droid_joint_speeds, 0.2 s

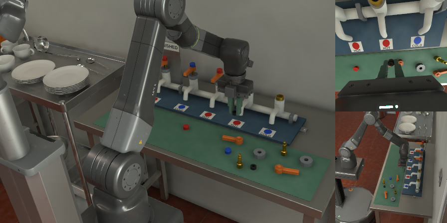R joints 1 43 80 0 57 -1, 591 -76 96, -1 0 -100, 0 -100 0, 17. Torso joints 452. Base. Camera -482 -611 894, 66 51 -55, 56 -82 -9

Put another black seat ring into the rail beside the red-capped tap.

[-0.05, 0.26, -0.81, 0.00, 0.54, 0.05, 0.94, 0.000, 0.000, 0.000, 0.00]
